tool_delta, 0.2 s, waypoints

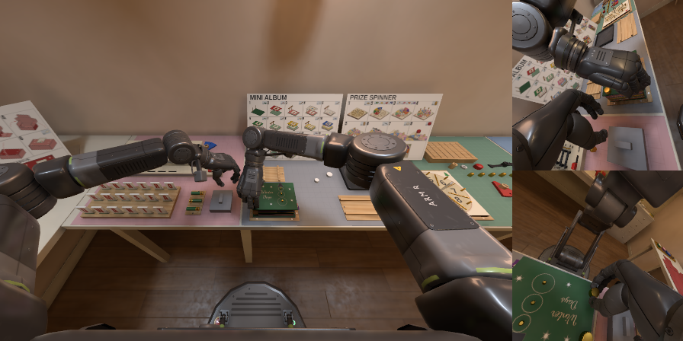R -1 524 318, 1 100 1, -21 1 -98, 12, tips 15 32 124, 24 60 126, 6 59 125, -10 40 66, -22 39 59. L -101 488 378, 0 100 0, -87 0 -50, 28, tips 15 -25 125, 24 -68 125, 6 -68 126, -10 -40 66, -21 -39 59. Base. Head 0 47. Camera 602, 0 75 66, 100 0 0

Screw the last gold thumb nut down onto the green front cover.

R502499501499500608488t502516495i498492497m499493497r500500496l501501496 L500500500500500500501t500500500i500500500m500500500r500500500l500500500 B500501500
